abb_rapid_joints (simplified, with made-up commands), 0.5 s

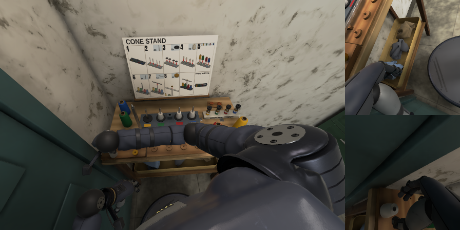R joints 39 8 -67 98 11 -81 37, 484 77 78, 8 -12 -99, 85 52 0, 42, tips 15 18 124, 24 75 126, 7 75 125, -10 40 66, -21 40 59. L joints -15 14 -25 123 20 -88 -38, 267 97 -22, -13 25 -96, -34 90 28, 96, tips 15 12 123, 21 -106 124, 4 -106 125, -13 -107 122, -28 -104 102. Torso joints 737. Base. Head -33 52. Camera 113 -40 661, 52 -33 -79, -54 -84 0
T_ROB_R: MoveAbsJ [39.4,8.0,-67.0,98.4,11.1,-80.7,36.8], v10, fine, tool0;
T_ROB_R: g_MoveTo 41.6;
T_ROB_R: Set_thumb [14.7,18.5,124.3];
T_ROB_R: Set_index [24.1,74.9,125.5];
T_ROB_R: Set_middle [6.6,75.1,125.4];
T_ROB_R: Set_ring [-9.6,40.0,66.1];
T_ROB_R: Set_little [-21.1,39.6,59.3];
T_ROB_L: MoveAbsJ [-15.2,13.9,-25.2,123.3,20.1,-88.3,-37.8], v10, fine, tool0;
T_ROB_L: g_MoveTo 96.0;
T_ROB_L: Set_thumb [15.0,12.0,123.1];
T_ROB_L: Set_index [21.1,-105.7,124.2];
T_ROB_L: Set_middle [4.0,-106.2,125.3];
T_ROB_L: Set_ring [-12.5,-106.9,121.5];
T_ROB_L: Set_little [-28.1,-104.4,102.2];
Set_torso [736.6];
Set_base [0.0,0.0,0.0];
Set_head [-32.6,52.1];

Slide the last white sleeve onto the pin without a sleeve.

T_ROB_R: MoveAbsJ [37.4,8.3,-68.1,96.5,9.0,-77.6,37.5], v60, fine, tool0;
T_ROB_R: g_MoveTo 32.5;
T_ROB_R: Set_thumb [15.1,25.8,123.1];
T_ROB_R: Set_index [23.4,70.9,124.3];
T_ROB_R: Set_middle [6.5,71.0,124.2];
T_ROB_R: Set_ring [-9.6,40.0,64.9];
T_ROB_R: Set_little [-21.1,38.6,59.3];
Set_head [-32.4,52.1];
